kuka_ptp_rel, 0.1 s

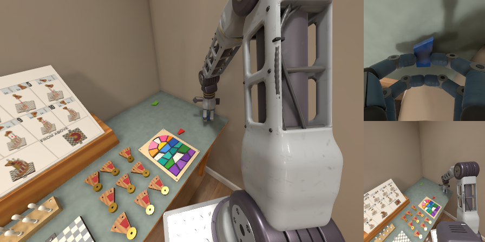R joints 7 34 110 -14 41 33, 800 -101 830, -8 -15 -98, 88 -48 0, 19, tips 18 -19 131, 18 16 131, -18 6 128, -18 -7 128. Torso joints 346. Base. Head -12 44. Camera 313 173 1322, 70 -15 -70, -21 -98 0

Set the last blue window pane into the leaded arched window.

GRIP(4.5)
SET_index({index_x 0.0, index_y 0.9, index_z 0.8})
